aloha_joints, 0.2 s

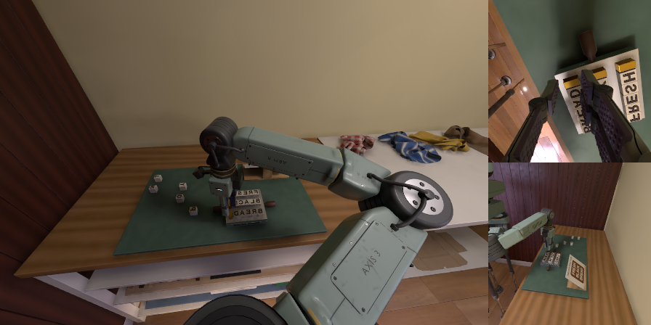R joints 67 101 -69 131 -67 98 -3, 560 6 94, 0 0 -100, 94 -33 0, 28. Torso joints 592. Base. Camera 241 -10 514, 78 -9 -62, -11 -99 0
[1.165, 1.769, -1.198, 2.278, -1.176, 1.714, -0.055, 0.23, 0.592, 0.000, 0.000, 0.000]

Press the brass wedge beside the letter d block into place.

[1.169, 1.774, -1.226, 2.290, -1.190, 1.686, -0.361, 0.23, 0.593, 0.000, 0.000, 0.000]
